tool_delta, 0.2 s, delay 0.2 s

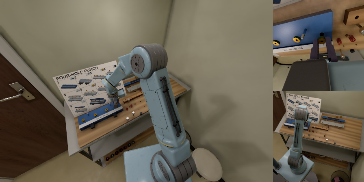R -157 565 437, -2 100 -2, 85 3 52, 17. Head -12 45. Camera 642, 0 71 71, 100 0 0

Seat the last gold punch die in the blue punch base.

R500502515507500501483 E500500
